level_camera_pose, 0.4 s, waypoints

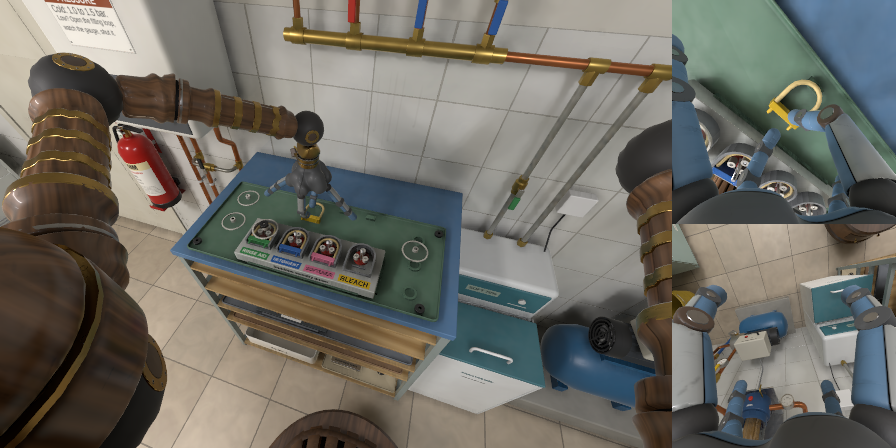R 820 449 153, 0 100 0, -25 0 97, 195, tips 0 -110 179, 109 0 179, 0 109 179, -109 0 179. L -86 643 635, -5 100 2, 31 0 95, 24, tips 0 22 179, 145 0 158, 0 -22 179, -144 0 159. Base. Camera 708, 0 75 66, 100 0 0
R705612288500600500475500597195t500500500i500500500m500500500r500500500 L479661409495600502531500595024t500500500i500500500m500500500r500500500 B500500500

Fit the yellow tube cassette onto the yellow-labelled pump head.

L479662409495600502531500595024m500500501r498500498
